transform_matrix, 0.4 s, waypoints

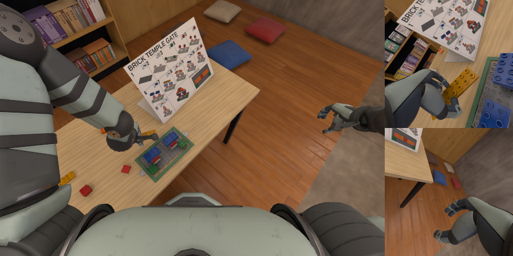R 390 -442 937, -1 0 -100, 98 -18 -1, 44, tips 13 11 104, 20 67 105, 5 68 105, -8 34 55. L 391 203 823, -4 -8 -100, -94 -34 7, 17, tips 14 -19 91, 14 -58 92, 5 -38 53, -9 -36 47. Base. Head 0 62. Camera 116 -1 1422, 47 0 -88, 0 -100 0
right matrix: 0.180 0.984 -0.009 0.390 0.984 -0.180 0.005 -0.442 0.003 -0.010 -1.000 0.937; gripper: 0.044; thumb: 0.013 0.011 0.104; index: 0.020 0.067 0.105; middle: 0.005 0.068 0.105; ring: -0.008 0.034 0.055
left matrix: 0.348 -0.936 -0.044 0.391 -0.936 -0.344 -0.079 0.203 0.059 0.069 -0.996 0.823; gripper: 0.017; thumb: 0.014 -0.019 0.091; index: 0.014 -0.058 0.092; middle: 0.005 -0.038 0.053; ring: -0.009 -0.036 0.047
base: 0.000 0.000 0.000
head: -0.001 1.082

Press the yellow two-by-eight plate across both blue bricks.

right matrix: 0.180 0.984 -0.009 0.390 0.984 -0.180 0.005 -0.443 0.003 -0.009 -1.000 0.937; index: 0.020 0.068 0.105
left matrix: 0.617 -0.787 -0.015 0.376 -0.783 -0.612 -0.112 0.151 0.079 0.081 -0.994 0.841; gripper: 0.002; thumb: 0.015 -0.022 0.089; index: 0.015 -0.052 0.090
